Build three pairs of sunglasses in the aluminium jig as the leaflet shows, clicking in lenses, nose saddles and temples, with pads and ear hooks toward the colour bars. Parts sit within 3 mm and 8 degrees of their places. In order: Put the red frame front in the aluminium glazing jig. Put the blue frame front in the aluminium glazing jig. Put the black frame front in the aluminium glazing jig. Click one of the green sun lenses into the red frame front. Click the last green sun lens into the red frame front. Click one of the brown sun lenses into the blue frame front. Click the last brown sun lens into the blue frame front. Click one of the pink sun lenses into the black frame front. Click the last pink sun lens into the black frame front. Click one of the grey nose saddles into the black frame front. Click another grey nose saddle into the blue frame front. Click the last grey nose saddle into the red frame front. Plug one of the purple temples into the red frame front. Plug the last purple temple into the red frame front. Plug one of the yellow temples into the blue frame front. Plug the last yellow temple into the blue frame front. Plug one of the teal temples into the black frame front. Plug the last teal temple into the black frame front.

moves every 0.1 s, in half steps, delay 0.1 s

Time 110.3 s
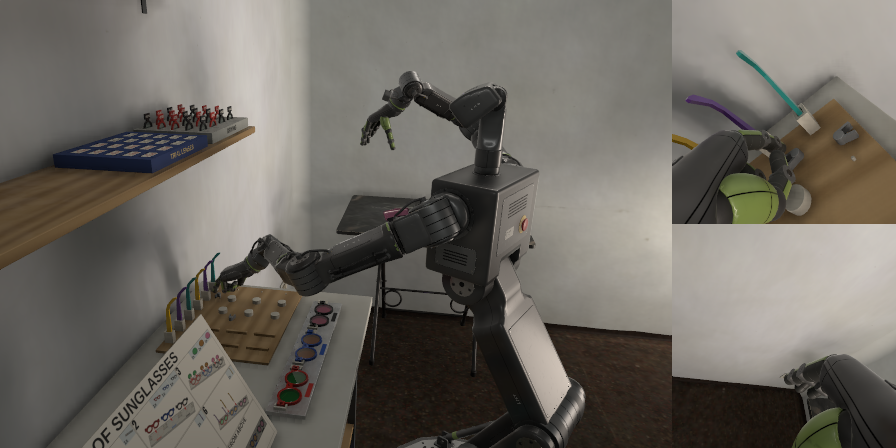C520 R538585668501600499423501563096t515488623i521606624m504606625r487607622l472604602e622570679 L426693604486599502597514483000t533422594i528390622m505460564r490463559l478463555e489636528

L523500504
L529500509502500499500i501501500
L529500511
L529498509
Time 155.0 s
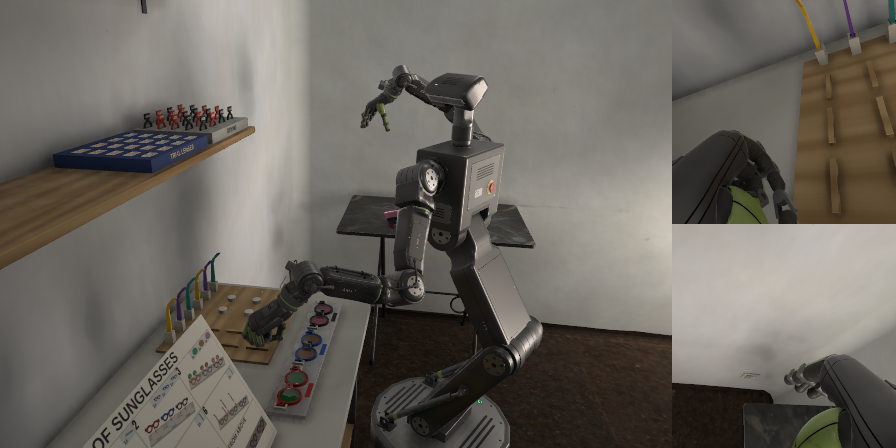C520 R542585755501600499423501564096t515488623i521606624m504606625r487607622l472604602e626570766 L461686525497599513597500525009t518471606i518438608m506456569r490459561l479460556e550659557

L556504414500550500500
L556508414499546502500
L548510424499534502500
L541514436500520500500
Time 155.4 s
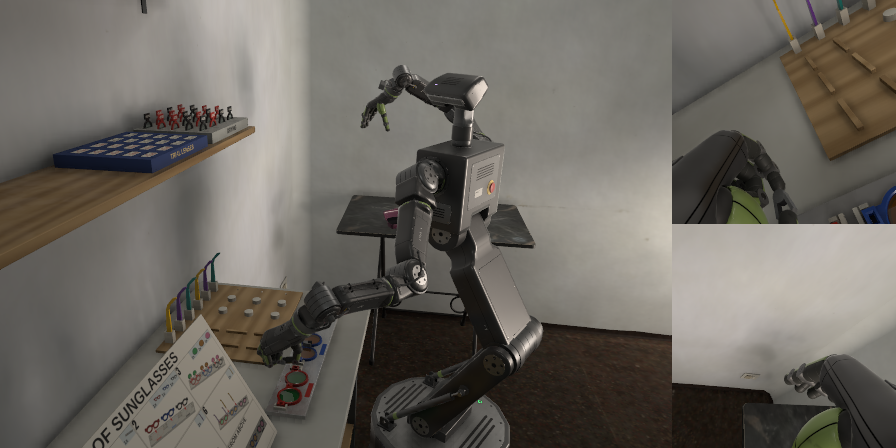C520 R543585755501600499423501564096t515488623i521606624m504606625r487607622l472604602e626570766 L473687506501599514599501489009t518471606i518438608m506456569r490459561l479460556e550648546

L530514455498510499500
L519510474
L509502489
L505500499
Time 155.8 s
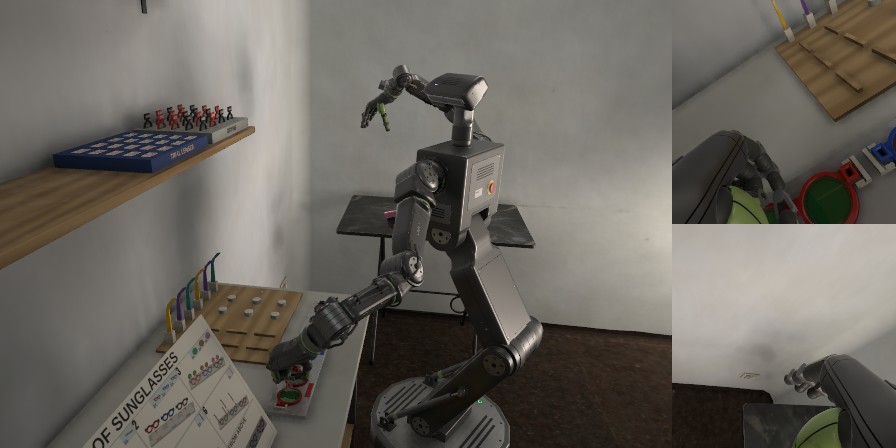C520 R543585755501600500423501564096t515488623i521606624m504606625r487607622l472604602e626570766 L479690497502599514599501483009t518471606i518438608m506456569r490459561l479460556e547640542

L502498501500500500500
L502498501
hold
L502500501
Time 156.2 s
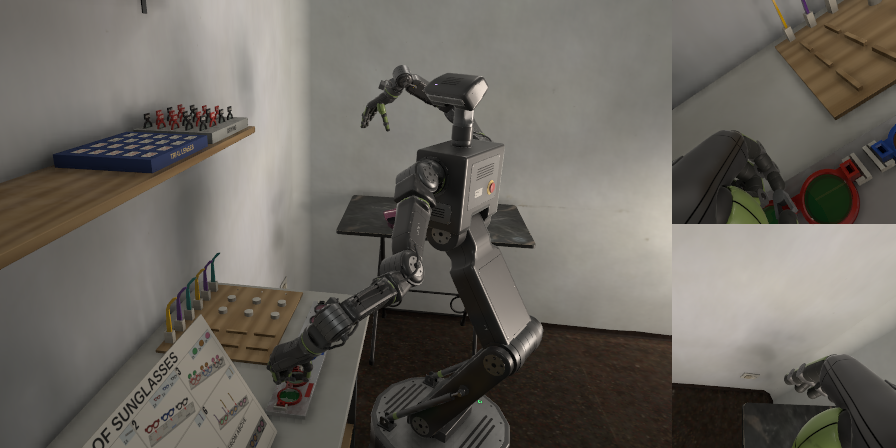C520 R543585755501600500423501564096t515488623i521606624m504606625r487607622l472604602e626570766 L479690497502599514598501483009t518471606i518438608m506456569r490459561l479460556e546640542

L501506503501502498500
L501512503499504497500
L501516503499504497500
L501518503
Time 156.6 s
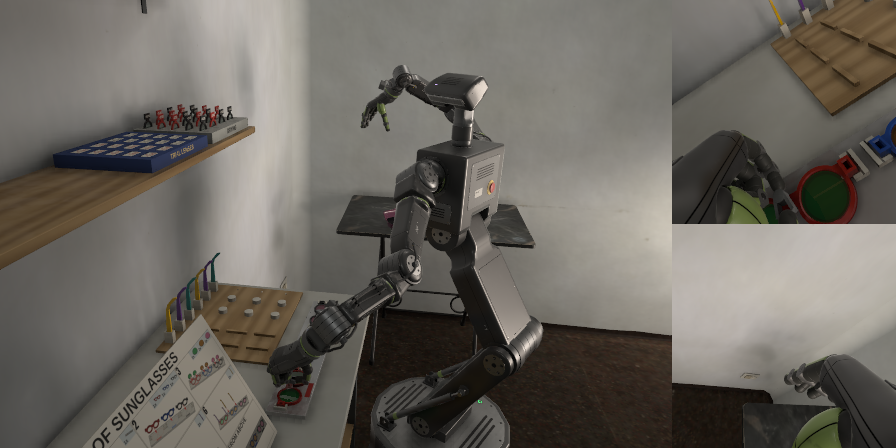C520 R543585755501600500423501564096t515488623i521606624m504606625r487607622l472604602e626570766 L479693497504599514598499481009t518471606i518438608m506456569r490459561l479460556e545639542

hold
L502500501
L502498501
hold
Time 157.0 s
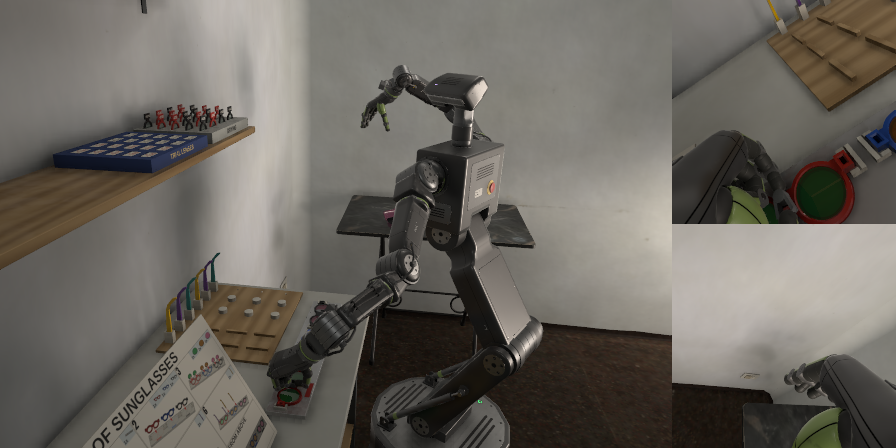C520 R543585755501600500423501564096t515488623i521606624m504606625r487607622l472604602e626570766 L479695497504599514598499480009t518471606i518438608m506456569r490459561l479460556e544639542

hold
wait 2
L499498502
hold
hold
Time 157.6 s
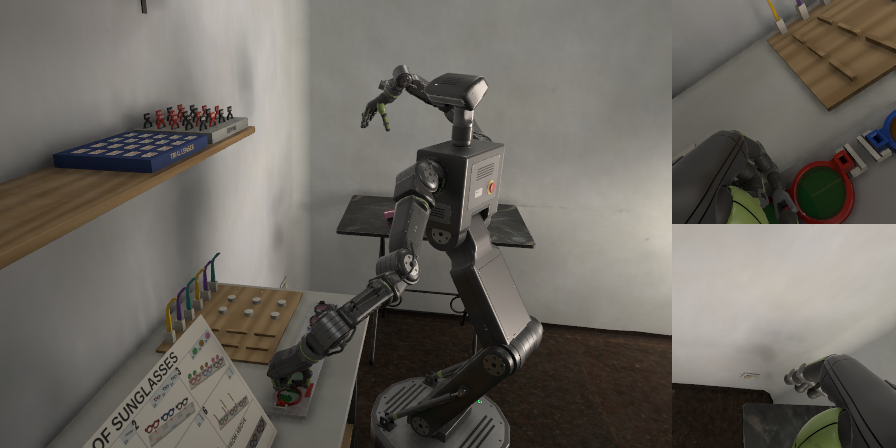C520 R543585755501600500423501564096t515488623i521606624m504606625r487607622l472604602e626570766 L479695497504599514598499480009t518471606i518438608m506456569r490459561l479460556e543639542

hold
Li500501500
Lt500501500i500499500
Lt500504501i500497500
Lt499506500i499495500
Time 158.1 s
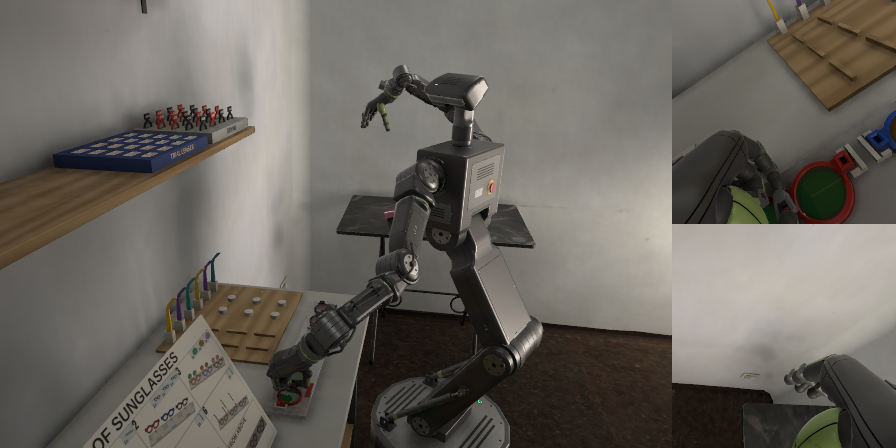C520 R543585755501600500423501564096t515488623i521606624m504606625r487607622l472604602e626570766 L479695497504599514598499480010t518471607i518437608m506456569r490459561l479460556e543639542

hold
Lt499501500i499496500m500500501r500500501l500500501
Lt500499500m500500503r500500502l500500502
L503494502m500500504r500501503
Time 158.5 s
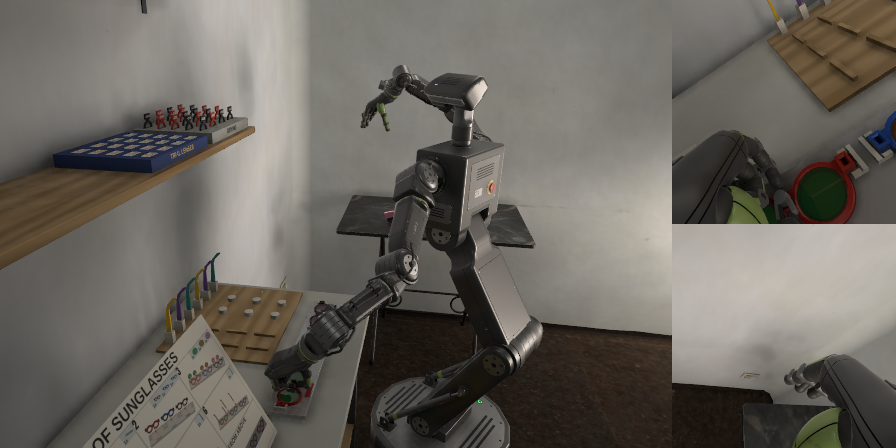C520 R542585755501600500423501564096t515488623i521606624m504606625r487607622l472604602e626570766 L479695497504599514598499480017t517476607i517432608m506456570r490459562l479460556e543639542

L503482502499500502500r500501503l500500502
L502472501496500502500m500500502
L502474501495500501500r500500502
L502480501492498502500l500501501
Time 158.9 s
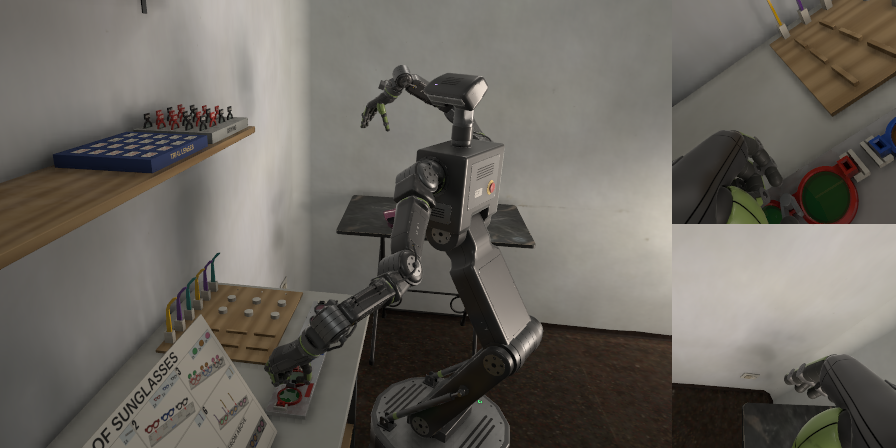C520 R543585755501600500423501564096t515488623i521606624m504606625r487607622l472604602e626570766 L479691497503599512598499480017t517475607i517431608m506456574r491460565l478460558e545640542

L502484501489498503500
L503484502489498503500t501494500i501506500
L502484501489498503500t500493500i500503500
L502486501491498504500t500497499i501503499m500500499r499500499l501500499
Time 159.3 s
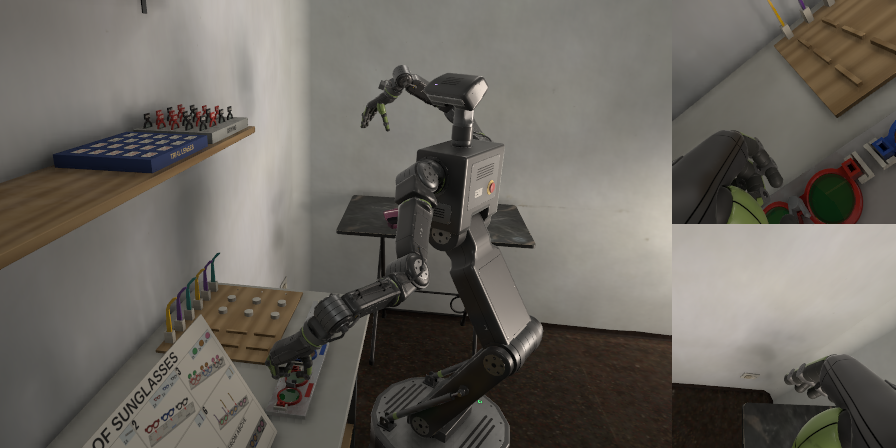C520 R543585755501600500423501564096t515488623i521606624m504606625r487607622l472604602e626570766 L479688497501600504598500482012t518473607i517434608m506456574r491460566l478461559e550642543

Lt500493500i501505500m500500501r499500500l501500500
L502496501t500494500
Lt500494500m500500501l500500501
Lt500500499i500505500
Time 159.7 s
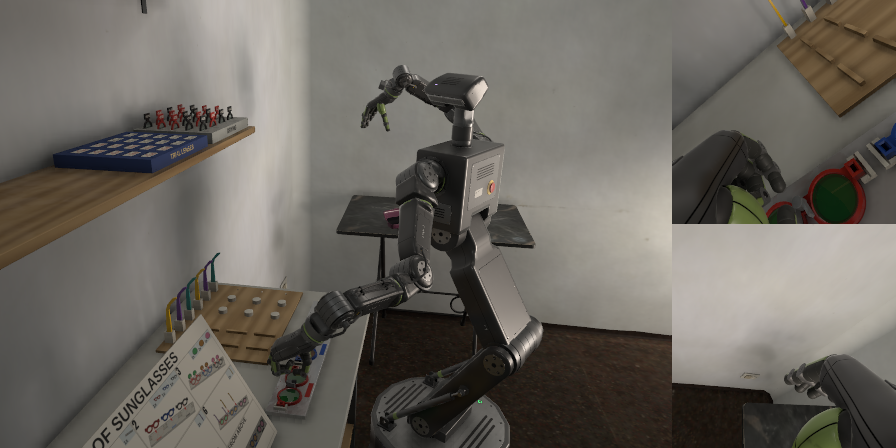C520 R543585755501600500423501564096t515488623i521606624m504606625r487607622l472604602e626570766 L479687497500600501598501483002t518465607i518439608m506457575r490460566l479461559e552644543

Lt500501500
Lt500501500
Lt500502500
L501500503t501497498i501504498m500500498r500500498l500500499
L502514501498500499500t500499499i500502499m500500499r501500500
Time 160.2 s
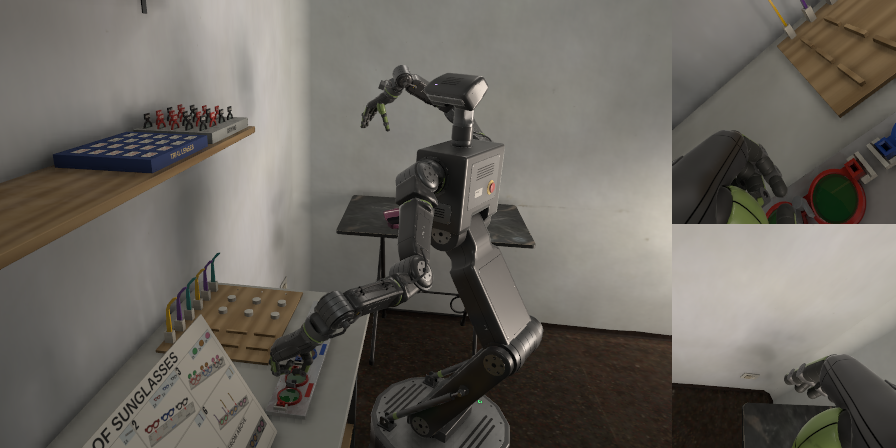C520 R543585755501600500423501564096t515488623i521606624m504606625r487607622l472604602e626570766 L479687497500600501598501483001t517465606i518443608m506457575r490460566l479461560e552644543

L502528501t501495498i501504498m500500498r500500498l500500498
L502520501t500499501i500498501m500500501r500500501l501500501
L502506501
hold
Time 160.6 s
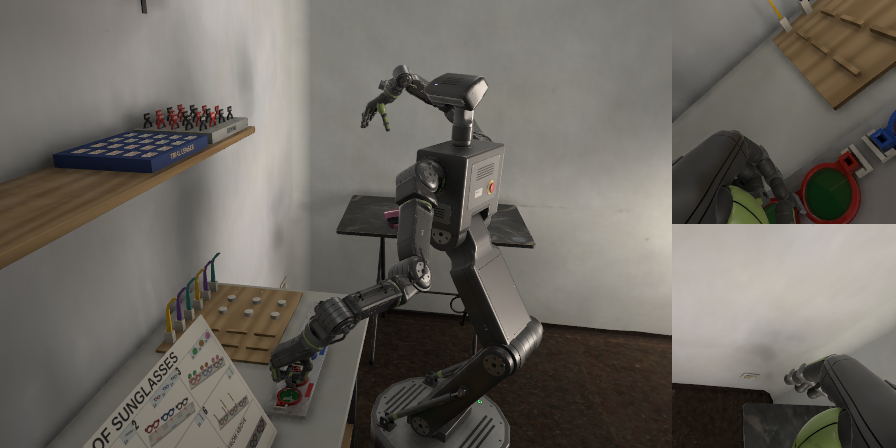C520 R543585755501600500423501564096t515488623i521606624m504606625r487607622l472604602e626570766 L479691497500600500598500483000t518462605i519446606m506457573r490460565l478461558e552645544

Lt499496501i500504501
hold
Li500505500
Lt500498498i500503498
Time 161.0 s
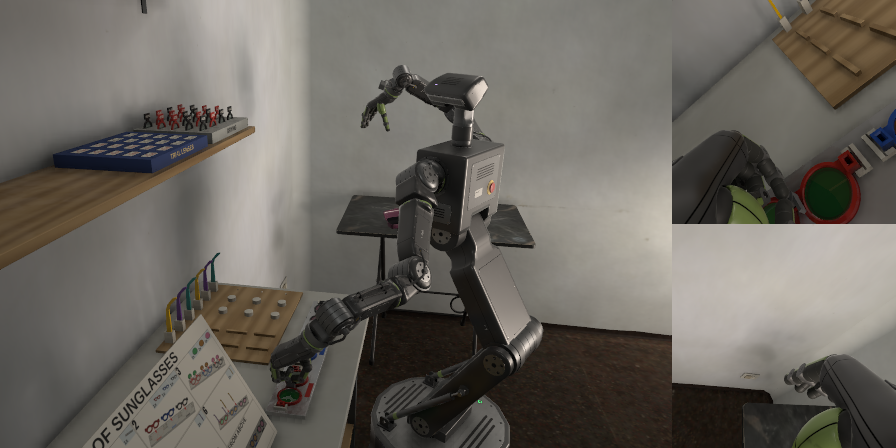C520 R543585755501600500423501564096t515488623i521606624m504606625r487607622l472604602e626570766 L479691496500600500598500483000t517460607i519446608m506457574r490460566l479461560e552645544

Lt502489493i502511493m500500498r500500498l500500498
L502504501t501493495i501507495m500500497r500500497l501500497
L502512501t500498499i500502499m500500497r500500497
L501516503m500500497r500500497l501500497
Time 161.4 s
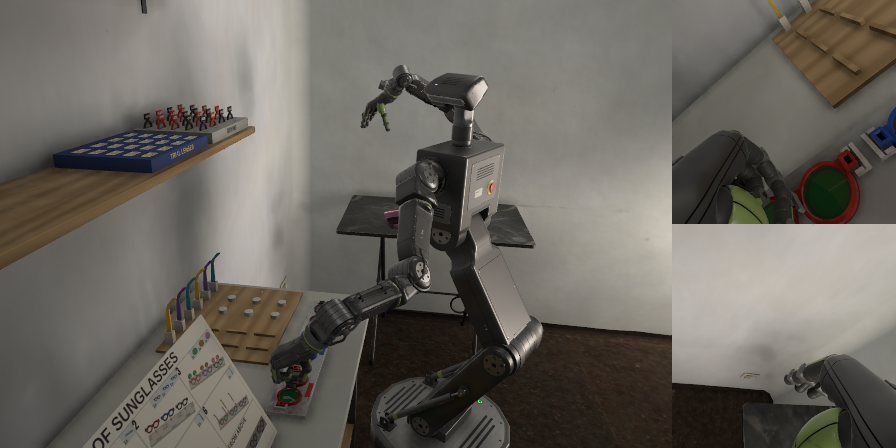C520 R543585755501600500423501564096t515488623i521606624m504606625r487607622l472604602e626570766 L479692496500600500598500483000t517459606i519449607m507457572r490460564l479461558e552645544

L502522501m500500497r500500497
L503528499t502489494i502509495m500500497l500499498
L503532499t504480487i504517488m500500497r500499498
L504534500t505475482i505521484m500500497r500499498l500499498
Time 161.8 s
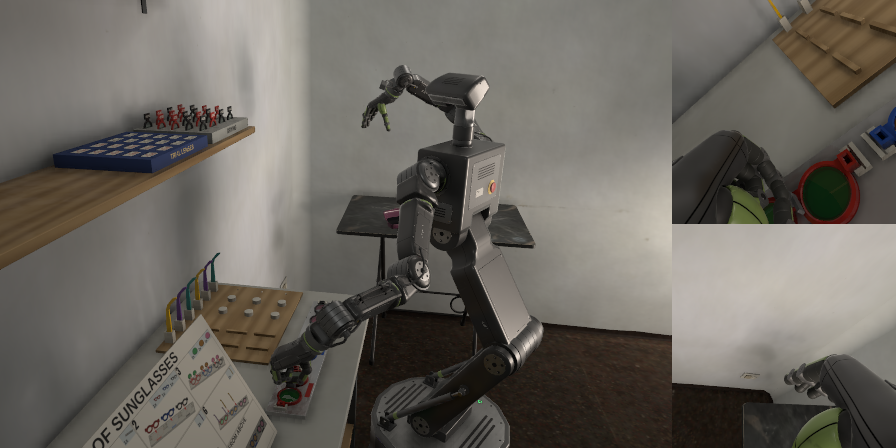C520 R543585755500600499423501564096t515488623i521606624m504606625r487607622l472604602e625570766 L479693497498600500598502482000t517460605i520449606m507457568r490460561l479460555e551645544

Lm500500497r500499497l500500498
Lm500500497l500500498
Lm500499498r500499498l500499498
L504528500m500499498r500499498
L504502500
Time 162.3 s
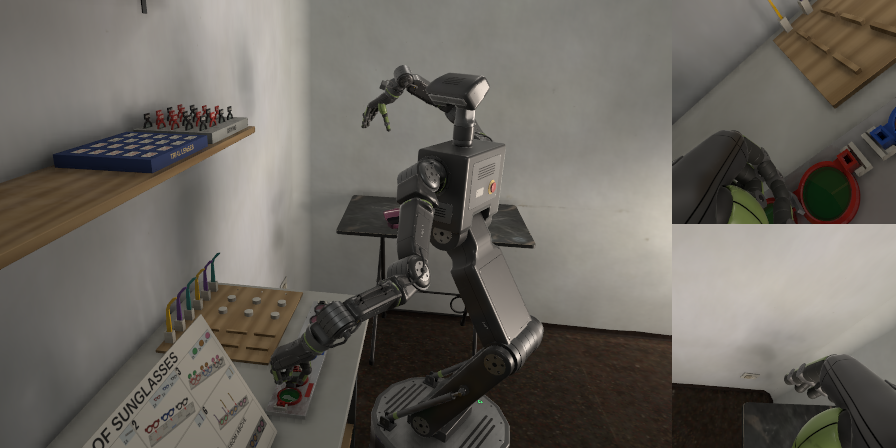C520 R544585755500600499423501564096t515488623i521606624m504606625r487607622l472604602e625570766 L479693496498600500598502482000t518459604i520449605m507456564r490459558l479459552e550645544

L504470500m500499499r499499499l500499499
L502444501t505476481i505522482r499499499
L502434504t505475480
L504456505r500499499
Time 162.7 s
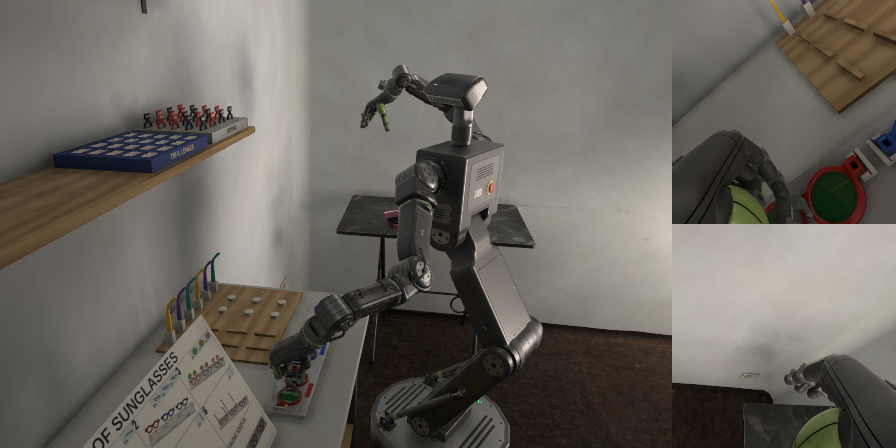C520 R542585754501600500423501564096t515488623i521606624m504606625r487607622l472604602e626570766 L479687496500600501598500483000t517458606i519449607m507455563r490458556l478458551e552644543

hold
Lt505476481
Li505521482
Lt504481485i504518486m500499498r500499498l500499499
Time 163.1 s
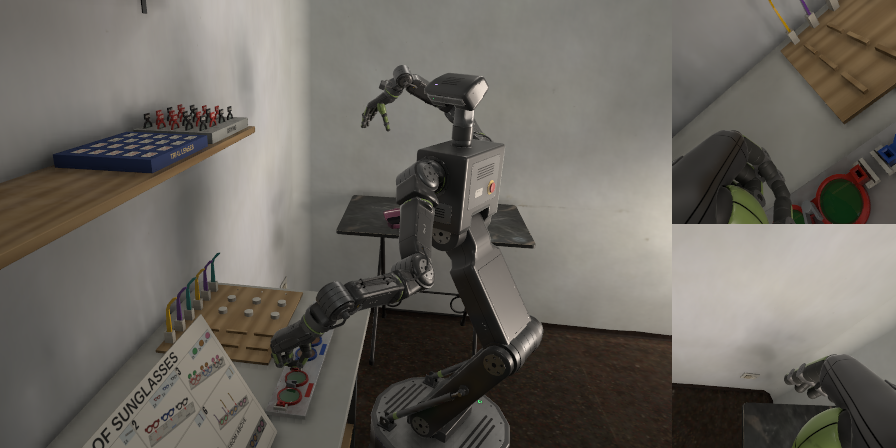C520 R543585755500600499423501564096t515488623i521606624m504606625r487607622l472604602e626570766 L479682497500600500598500483000t517458606i519449607m507455563r490457556l478458551e553642542

Lt503485489i504514490m500499497l500499498
Lt502489491i503511492r500499498
Lt502492494i502507495m500499498r500499498l500499498
Lt501495496i502503497m500499498
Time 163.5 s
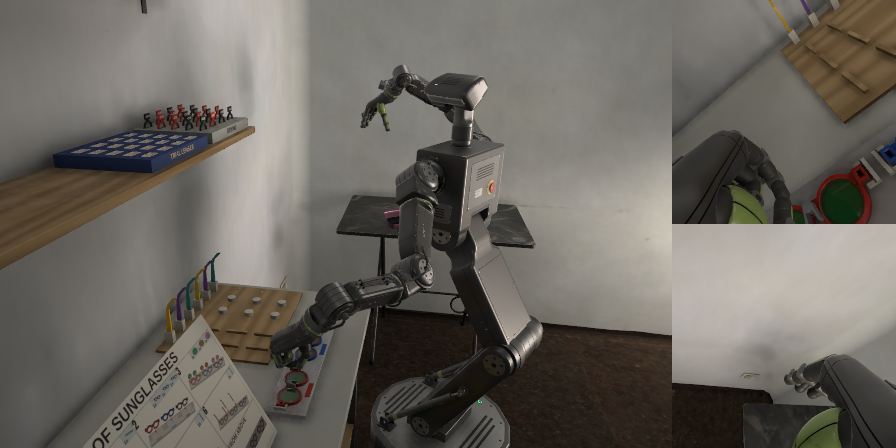C520 R543585755501600500423501564096t515488623i521606624m504606625r487607622l472604602e626570766 L479682497500600500598500483000t517458606i519449607m507454560r490456554l478457549e553642542

Lt501499500i501499503m500502502
Lt500514513i499481517m499505520r500500501
Lt497537519i500456519m498483555r500502505l500501501
Lt496550514i503451511m499449561r500503508l502504505
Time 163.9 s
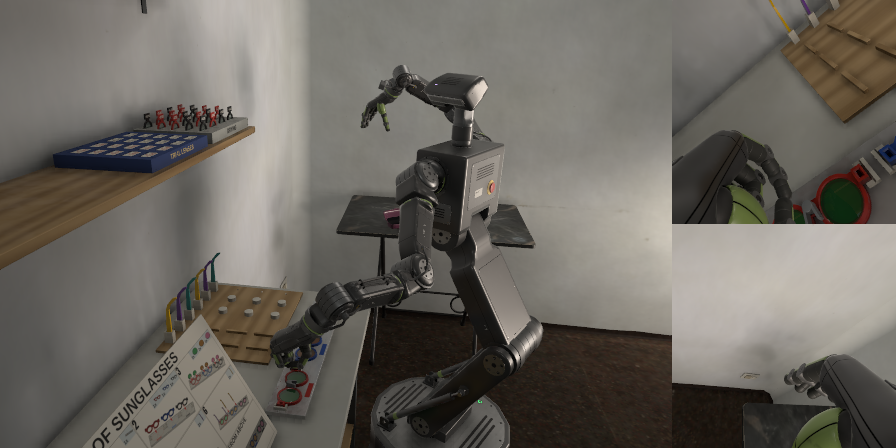C520 R543585755501600500423501564096t515488623i521606624m504606625r487607622l472604602e626570766 L479682496500600500598500483000t518461609i520444614m507457564r490456553l477456548e553642542

Lt498540504i505468500m500443542r500502510l502504508
Lt500520499m501460513r500501507l501503507
Lt501508498i501495498m501481500
Li500494498m501489499r500500502
